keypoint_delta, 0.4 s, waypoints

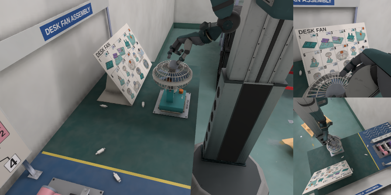R 101 366 703, -55 78 -30, -48 0 88, 29, tips 15 16 124, 16 78 125, 6 43 74. Base. Camera 608, -2 63 78, 100 4 0

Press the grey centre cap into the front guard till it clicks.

R500500500489500520510500480t500516499i501484499m500500500 B500500500
